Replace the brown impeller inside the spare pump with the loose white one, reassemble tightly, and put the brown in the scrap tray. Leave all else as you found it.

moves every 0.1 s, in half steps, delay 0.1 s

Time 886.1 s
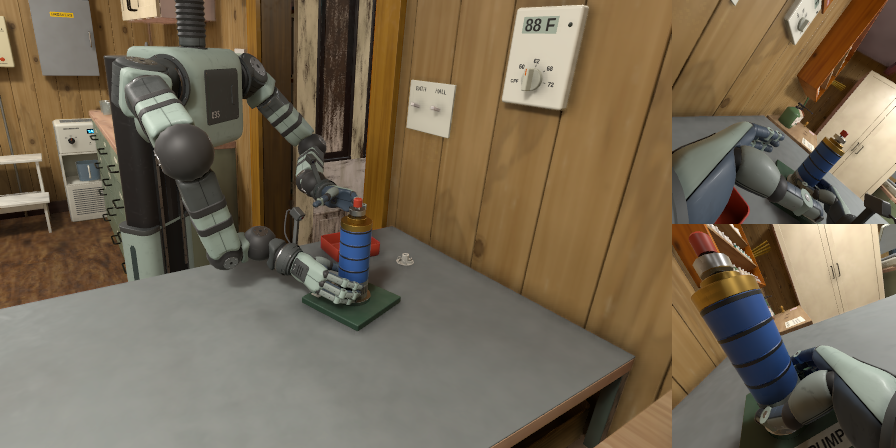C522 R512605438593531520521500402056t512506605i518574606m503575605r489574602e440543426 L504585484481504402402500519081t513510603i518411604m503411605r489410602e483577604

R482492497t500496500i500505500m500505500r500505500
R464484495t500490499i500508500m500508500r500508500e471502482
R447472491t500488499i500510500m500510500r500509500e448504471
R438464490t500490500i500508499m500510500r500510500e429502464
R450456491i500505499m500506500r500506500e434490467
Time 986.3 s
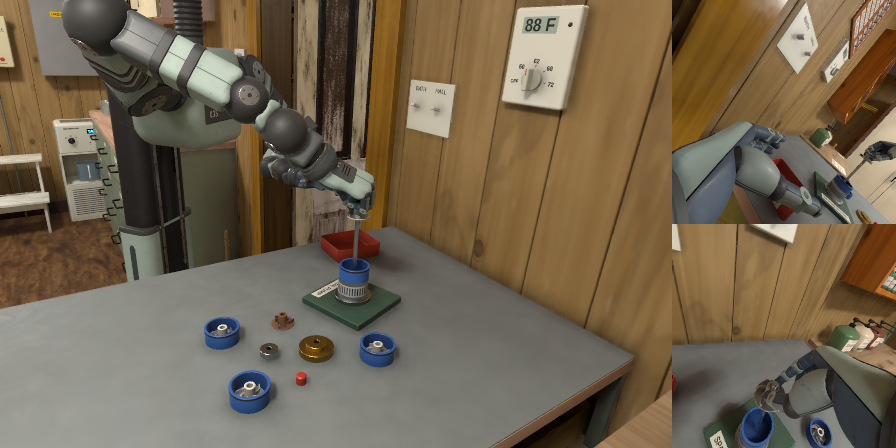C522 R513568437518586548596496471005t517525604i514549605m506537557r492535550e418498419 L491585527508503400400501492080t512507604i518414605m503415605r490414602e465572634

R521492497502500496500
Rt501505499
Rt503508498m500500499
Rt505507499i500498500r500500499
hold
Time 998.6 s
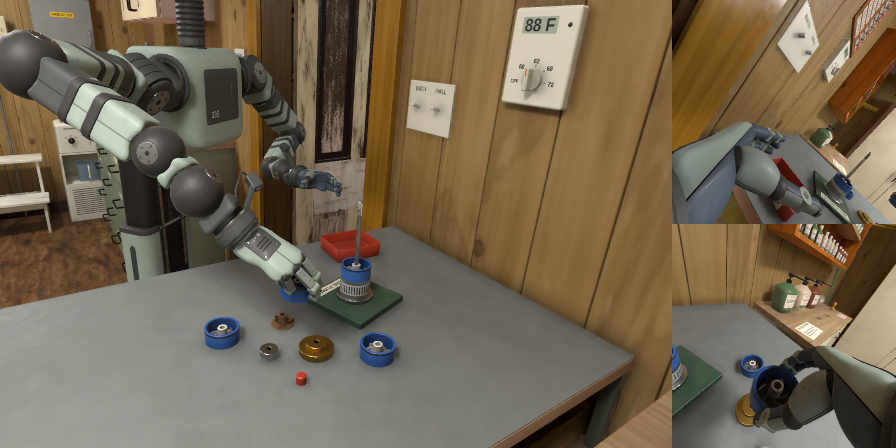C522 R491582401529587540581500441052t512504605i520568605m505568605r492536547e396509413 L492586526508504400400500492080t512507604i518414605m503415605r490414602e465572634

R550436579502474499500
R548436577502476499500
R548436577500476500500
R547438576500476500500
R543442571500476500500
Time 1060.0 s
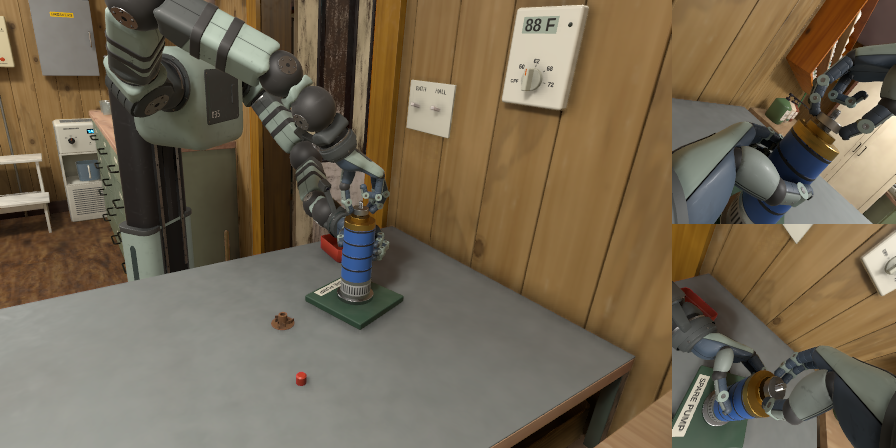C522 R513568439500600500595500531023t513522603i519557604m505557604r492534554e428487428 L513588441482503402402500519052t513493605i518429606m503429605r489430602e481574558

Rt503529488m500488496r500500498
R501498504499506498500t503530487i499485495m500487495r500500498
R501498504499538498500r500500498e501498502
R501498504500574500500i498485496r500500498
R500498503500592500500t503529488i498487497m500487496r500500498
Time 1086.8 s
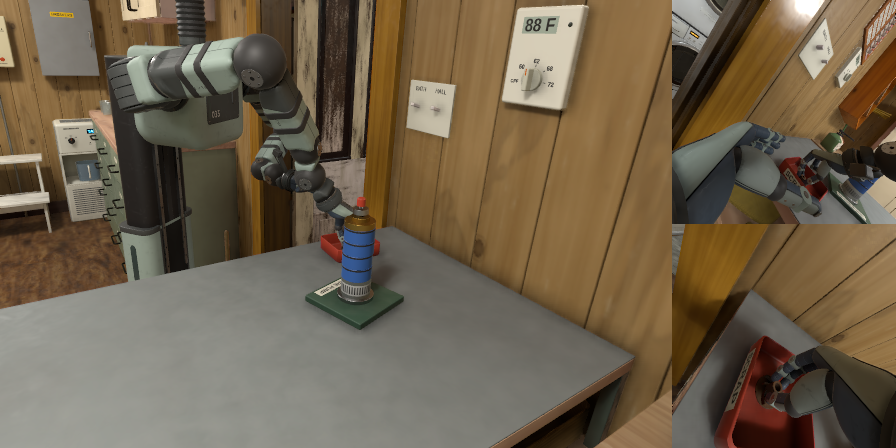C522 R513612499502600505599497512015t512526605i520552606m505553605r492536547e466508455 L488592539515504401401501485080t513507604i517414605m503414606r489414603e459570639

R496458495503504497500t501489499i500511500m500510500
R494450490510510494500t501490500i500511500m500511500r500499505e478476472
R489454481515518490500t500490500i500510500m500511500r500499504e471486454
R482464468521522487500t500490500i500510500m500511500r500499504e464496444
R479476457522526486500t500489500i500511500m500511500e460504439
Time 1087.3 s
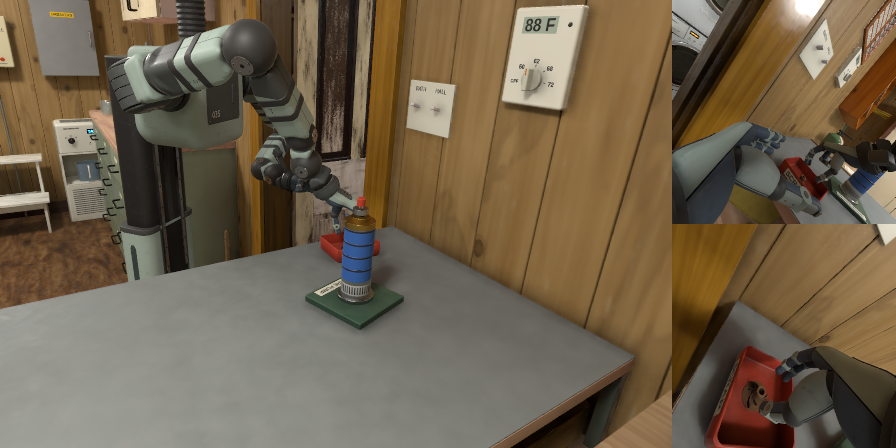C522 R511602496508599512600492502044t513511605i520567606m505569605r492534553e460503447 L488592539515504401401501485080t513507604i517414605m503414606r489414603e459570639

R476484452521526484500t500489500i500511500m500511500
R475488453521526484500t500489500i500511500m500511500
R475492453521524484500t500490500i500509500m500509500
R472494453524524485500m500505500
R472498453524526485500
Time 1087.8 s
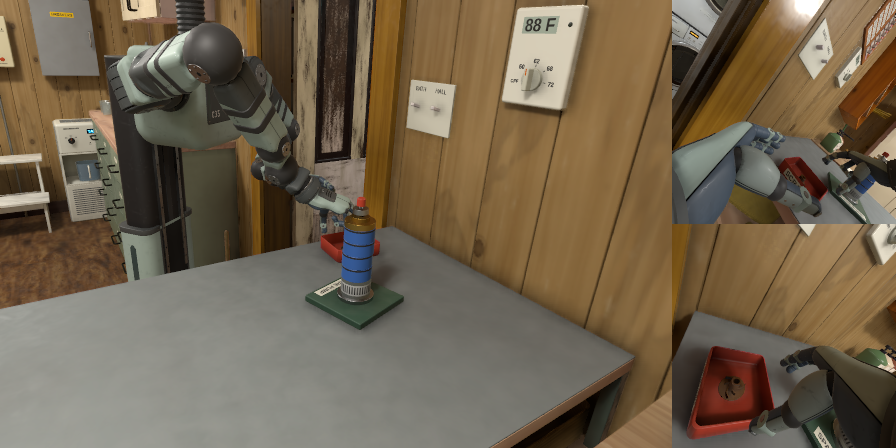C522 R506598485526593527595480477079t512494605i520585606m505585606r492534555e447509430 L488592539515504401401501485080t513507604i517414605m503414606r489414603e459570639

R474498451521526484500
R473500454521526484500
R476500454521526484500
R475502453524526485500
R475502453522524483500
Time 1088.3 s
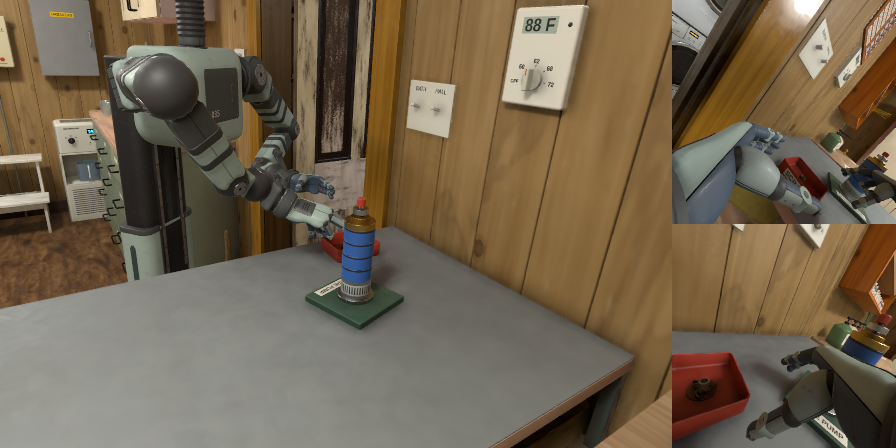C522 R500598472545581536583475451080t513493604i520585606m505586606r492534555e433522419 L488592539515504401401501485080t513507604i517414605m503414606r489414603e459570639

R473502454521526484500
R476502454521526484500
R478504453522526483500
R479504455522526483500
R481504453521526484500e468540496
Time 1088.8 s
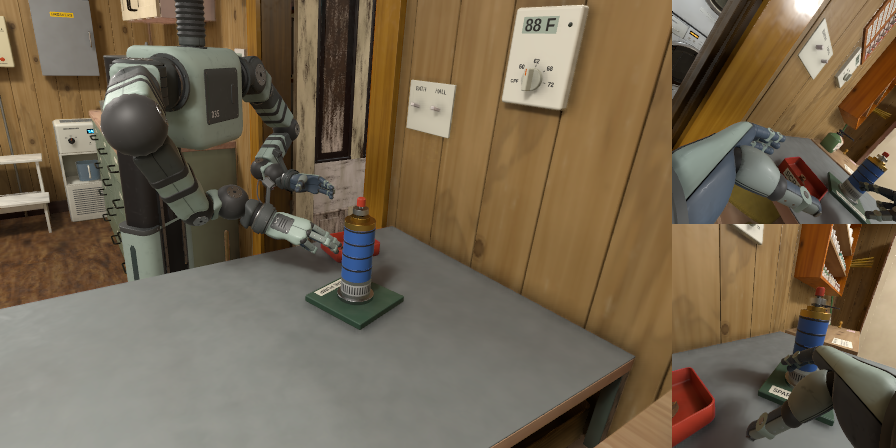C522 R494599460565566538566477428080t513493604i520585606m505586606r492534555e423535416 L488592539515504401401501485080t513507604i517414605m503414606r489414603e459570639

R483504453521526484500e462538496
R488506452521526484500e463536497
R496506453521526484500e474532501
R508504454522526483500e481528503
R517502456522526483500e491526505
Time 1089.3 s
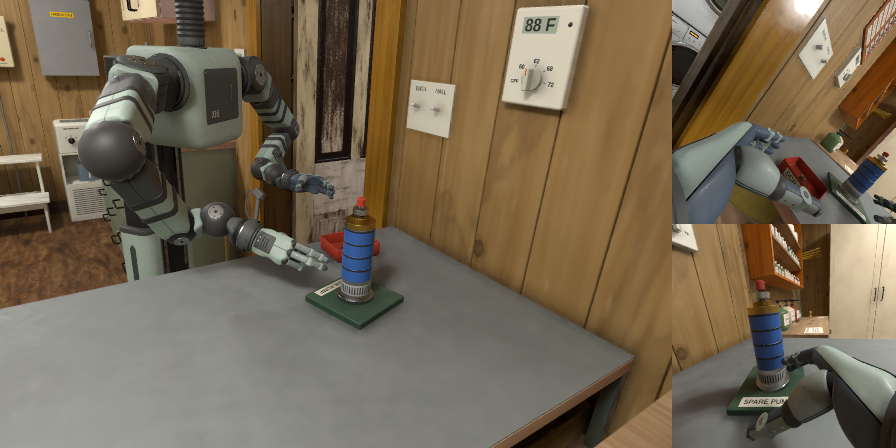C522 R492599447581549532544485411080t513493604i520585606m505586606r492534555e415543416 L488592538515504401401501485080t513507604i517414605m503414606r489414603e459570639

R523504459522526486500e499526508
R525504465521524487500e502526509
R523502469518522487500e506524510
R517502477512516490500e509516508
R508500491506508495500
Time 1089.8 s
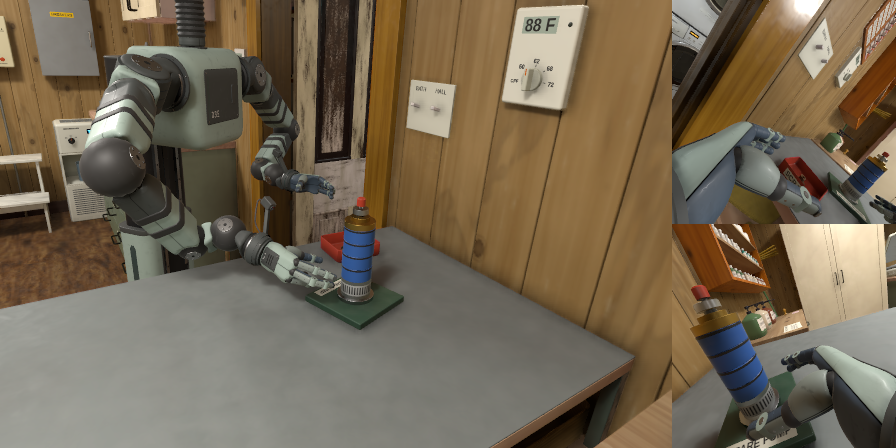C522 R499600436592532521523498403080t513493604i520585606m505586606r492534555e416549418 L488592538515504401401501485080t513507604i517414605m503414606r489414603e459570639

R502498499
hold
hold
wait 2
R498498504
hold
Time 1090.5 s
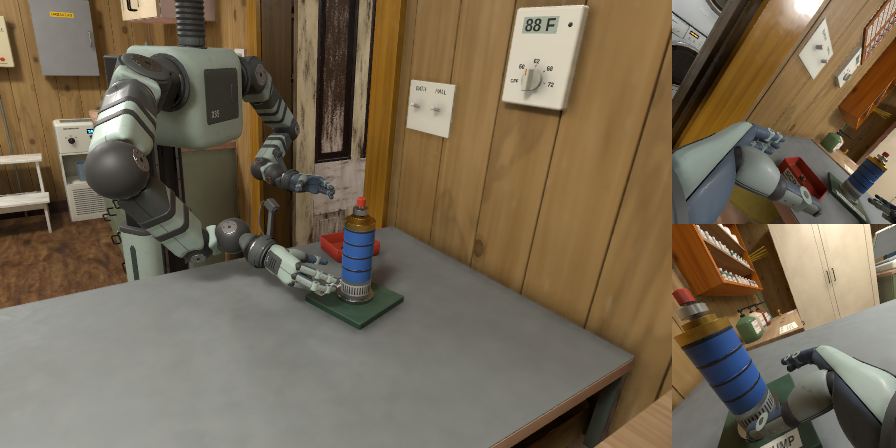C522 R500600435593531520521500402080t513493604i520585606m505586606r492534555e416549418 L488592538515504401401501485080t513507604i517414605m503414606r489414603e459570639

R498500504
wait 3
R498498501i499501500r500500501
Rt500499500i498502499m499501500r500499512
Rt500497499i498503499m499503500r499510535
Rt500497499m498503500r498537544
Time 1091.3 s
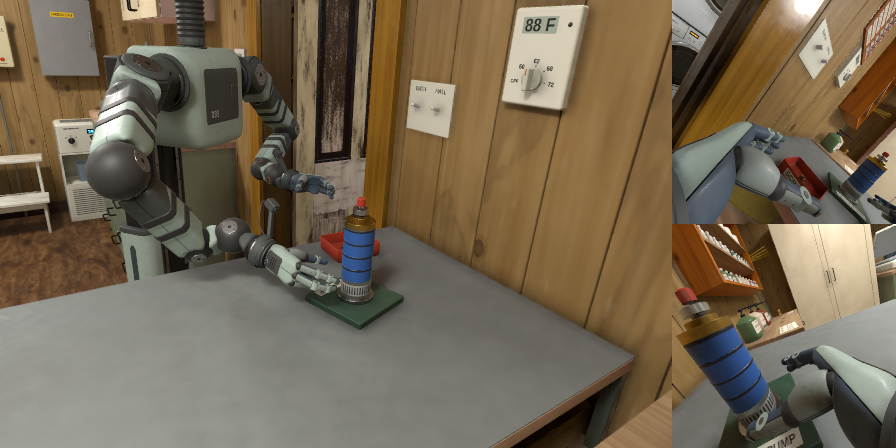C522 R500600436593531520521500402081t513492604i519585606m505586606r492532564e416550418 L488592538515504401401501485080t513507604i517414605m503414606r489414603e459570639

Ri499504499m499503500r498551532
Rr499541511
Rr500523500
Rr500511498
Rr500506499
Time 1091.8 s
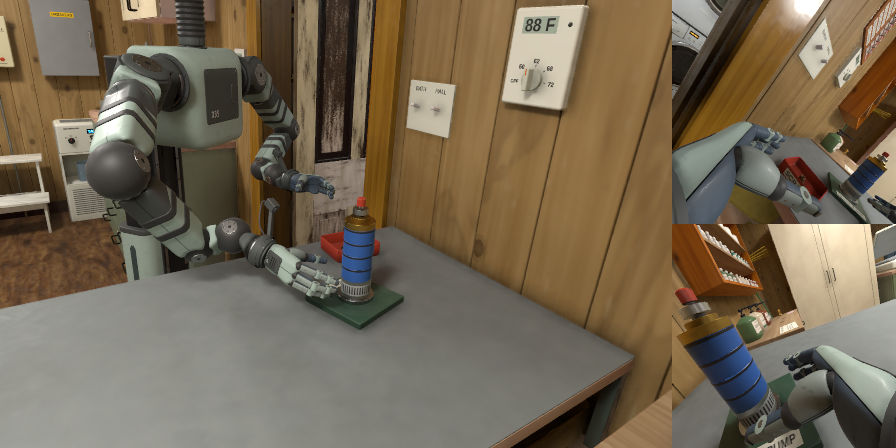C522 R500600436593531520521500402081t512490603i518588605m504590606r490586603e416550418 L488592538515504401401501485080t513507604i517414605m503414606r489414603e459570639

hold
hold
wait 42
R512504505t500506501i500499500m500499499r500498500
R529510509t500510502i500495501m500495500r500495500
R545514512t500512501i500493500m500492500r500492500
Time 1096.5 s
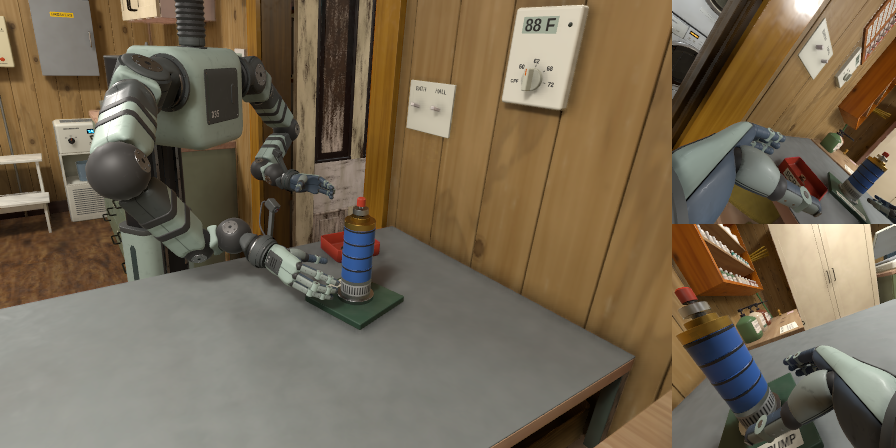C522 R502601436593531520521500402081t513493604i518586605m504589605r489589602e419551419 L488592538515504401401501485080t513507604i517414605m503414606r489414603e459570639

R549516513t500511500i500492499m500490500r500491500
R545514512t500511500i500494499m500489500r500490500
R535512510t500505500i500493499m500489500r500489500
R518506506t500502500m500489500r500489500
Ri500495500m500495500r500495500
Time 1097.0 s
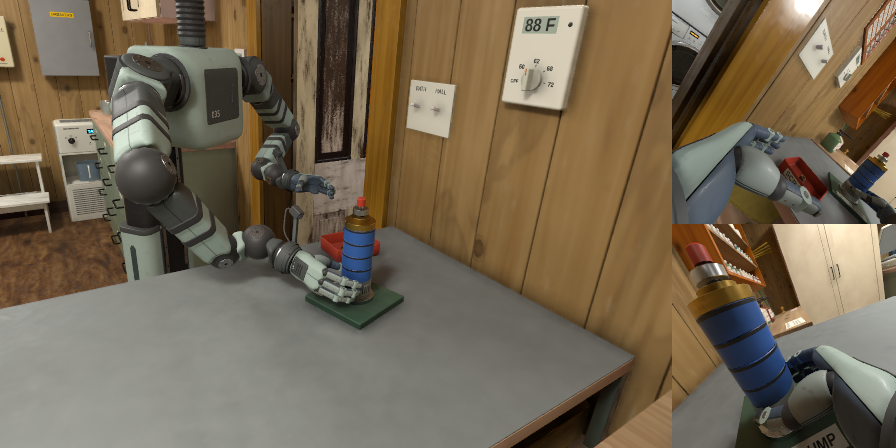C522 R513605439593531520521499402055t513504604i517572605m504572605r489571602e426553423 L488592539515504401401501485080t513507604i517414605m503414606r489414603e459570639

Rt500502500i500499500m499500500r500496500
R500500503t501516499i500493500m500497499r500499500
Rt502530496i500486499m500493499r500497500
Rt503539491i500480497m500489498r500495500
hold
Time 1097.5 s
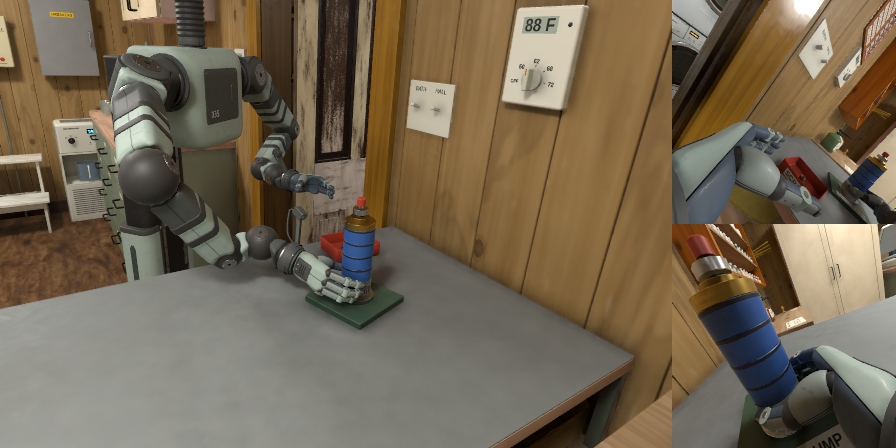C522 R513605439593531520521499402052t513507605i518571605m503571605r489570602e426553423 L488592539515504401401501485080t513507604i517414605m503414606r489414603e459570639

Ri499479497m500488498
hold
Rt502536491
Rt502534492i500481497m501489498
Rt501531494i500483498r501495499
R500498500t501528495i500484498m500491499r501496499
R509498498t500527496i500485499m500491499
R519498494t500526496i500486499r500496500
R535498488m500492499
R551498482t502533493i499486498m500492499r500496500
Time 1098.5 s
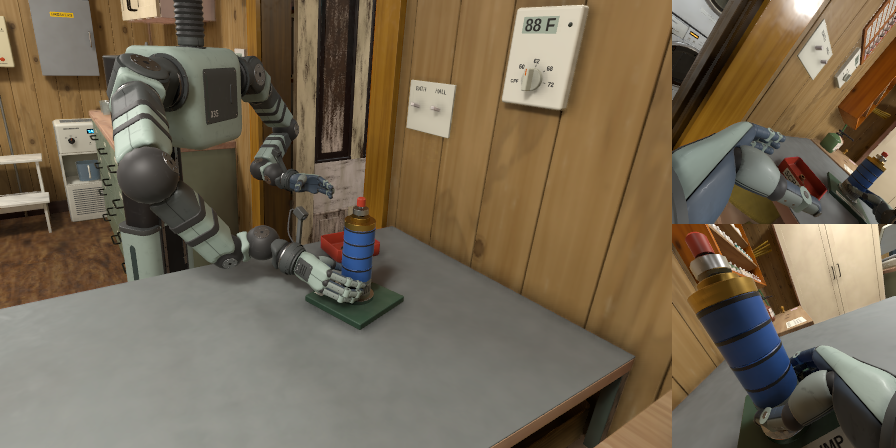C522 R515605439593531520522500402051t511504604i518567605m503568605r490569602e427552423 L487592539515503401401501485080t513507604i517414605m503414606r489414603e459570639

R563498475t504539491i499486498r500496500
R566498464t504532494i500491498r500496500
R568498462t503518499i500497500m500499500r500497500e519500510
R565496468t502510500i500499500m500501500r500498500
R566496469t501506501i500502501m500503501
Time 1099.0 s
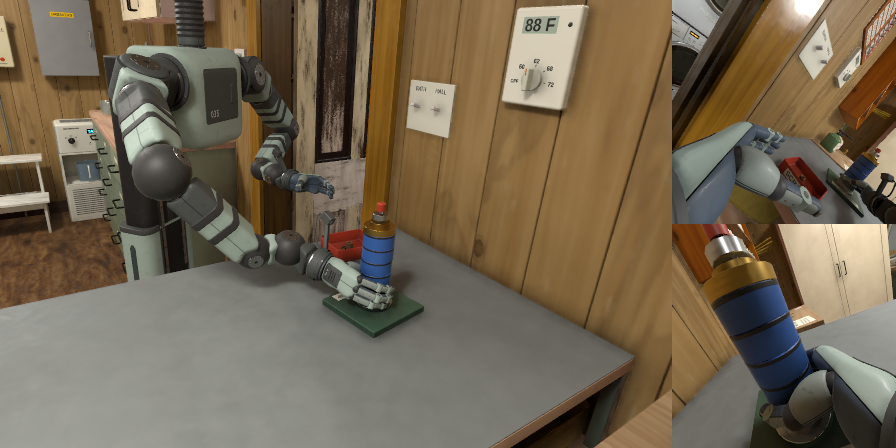C522 R531605433593531520521500402040t511511604i517562605m503565605r490567602e432552425 L488592539515504401401501485080t513507604i517414605m503414606r489414603e459570639

R570496471t501504501i501503501m500504501
R569496469t501500501i501505501m500504501
R569496472t501498500i501505500m500504500
R567496474m500502500
R566496475t501505500i500498499m500500499r500499500
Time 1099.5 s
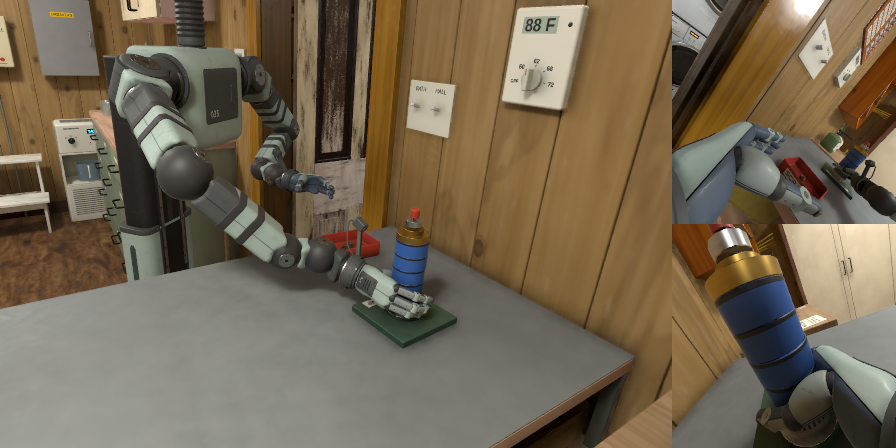C522 R546605427593531520521499402052t511506604i518569605m503570605r490566602e441553431 L488592539515504401401501485080t513507604i517414605m503414606r489414603e459570639

R558496476t501507501i500495500m500498500
R547496481501500502500
R529496488r500499500
hold
hold
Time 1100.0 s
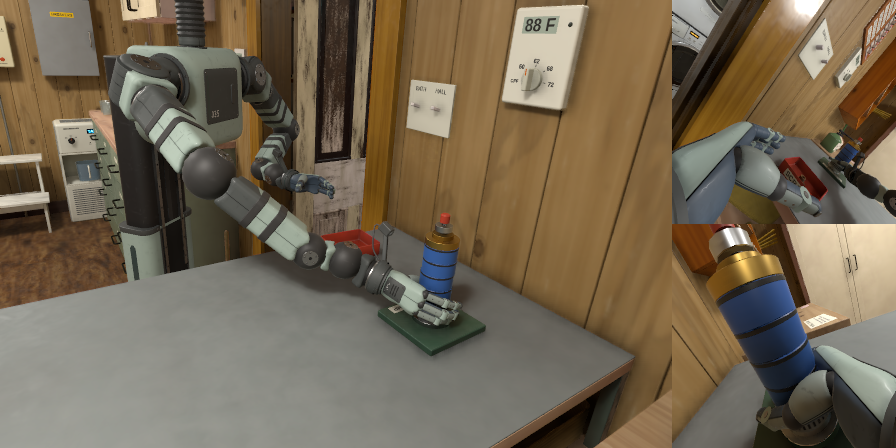C522 R555605423593531520521500402047t511508604i518566605m503568605r490565602e447555437 L488592539515504401401501485080t513507604i517414605m503414606r489414603e459570639

hold
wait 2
R500496500t500503500i500499500
R498498501t500499500i500499500
Ri500501500m500501500r500501500
Rt500499500
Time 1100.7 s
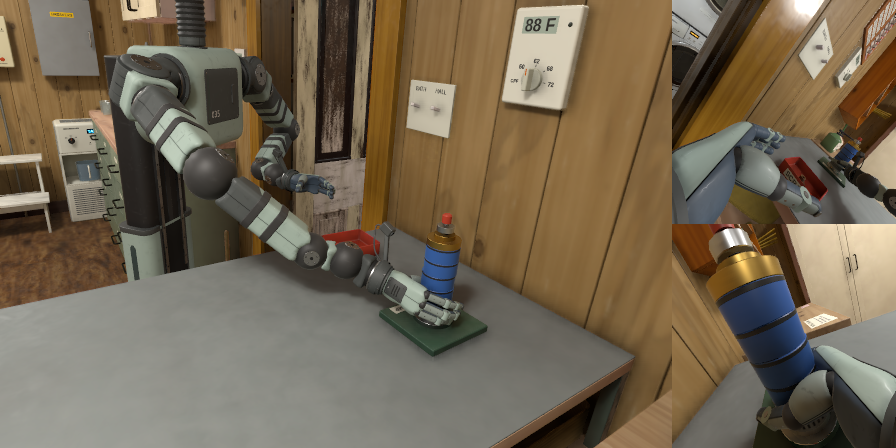C522 R555605423593531520521500402049t511506604i518568605m503568605r490565602e447554437 L488592539515504401401501485080t513507604i517414605m503414606r489414603e459570639

Rt500499500i500501500m500502500r500502500
R496498501i500501500m500502500r500502500
R480492499t500495500i500505500m500506500r500506500
R464484495t501491500i500511500m500509500r500512500
R445474489t501490500i499515499m500511500r500513500e454480453
R434466488t501490500i499510500m500511500r500513499
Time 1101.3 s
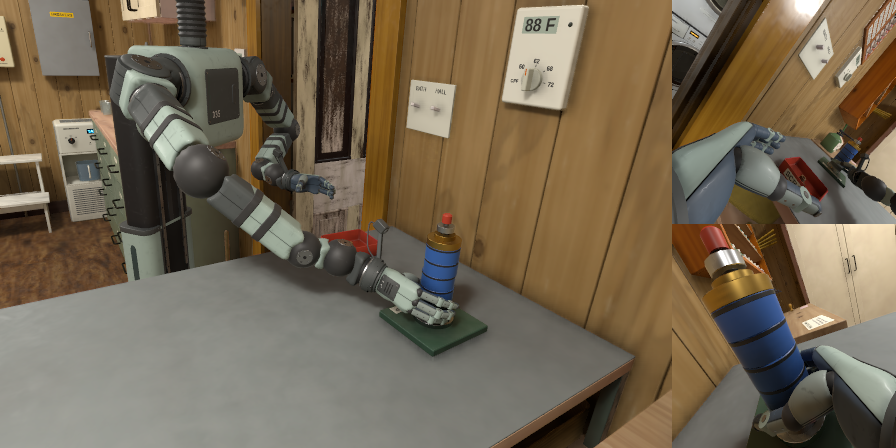C522 R549602422593531520521500402070t512497604i518580605m503578606r490577602e441551430 L488592539515504401401501485080t513507604i517414605m503414606r489414603e459570639

R431460497t501495500i500506500r500509500
R433454508t501499500r500505500
R432444525
R431434539t500501500i500499500
R433432545
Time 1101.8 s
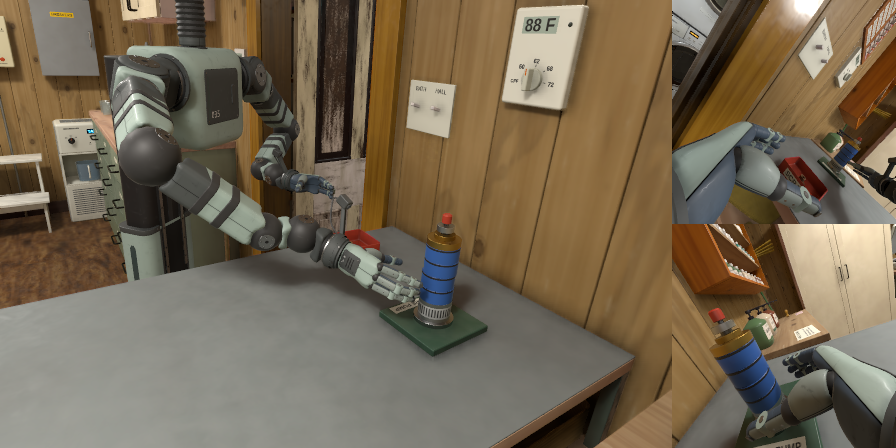C522 R531589426593531519520500402080t513493604i518586605m503586605r490586602e426542419 L488592538515504401401501485080t513507604i517414605m503414606r489414603e459570639

R437434544
R451448535e464486486
R467464526
R483482514
hold
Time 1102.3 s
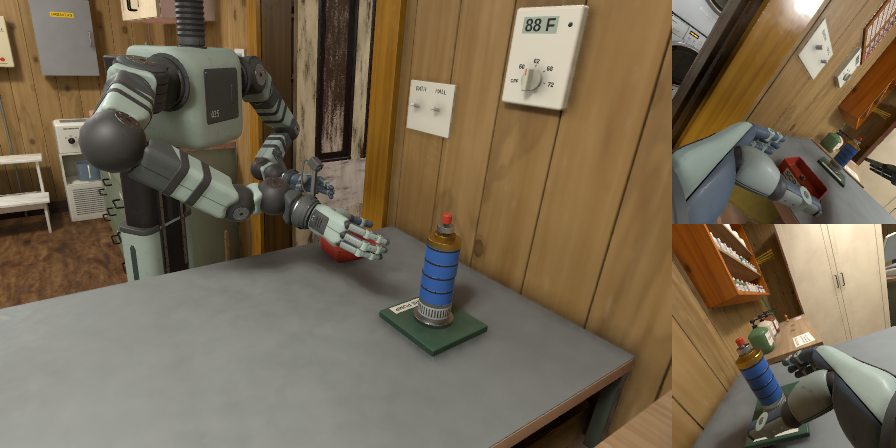C522 R520578433593531520521500402080t513493604i518585605m503586605r490586602e417537415 L488592539515504401401501485080t513507604i517414605m503414606r489414603e459570639

R498498501
hold
hold
hold
hold
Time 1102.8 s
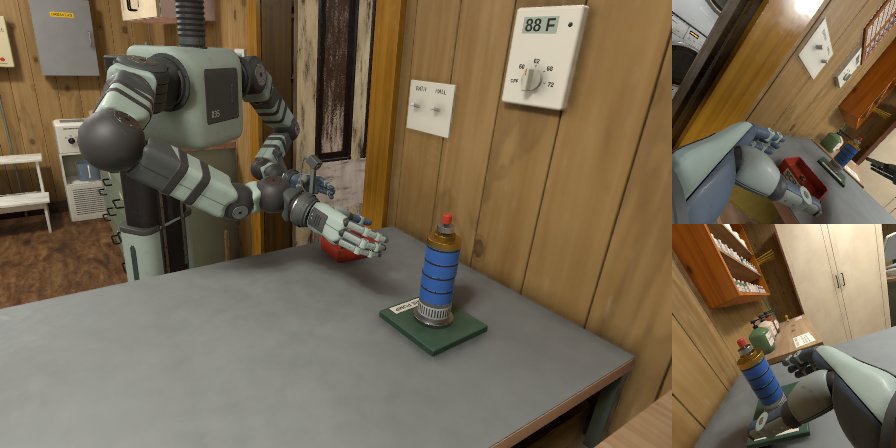C522 R520577433593531520521500402080t513493604i518585605m503586605r490586602e417537415 L488592538515504401401501485080t513507604i517414605m503414606r489414603e459570639

hold
hold
hold
hold
hold
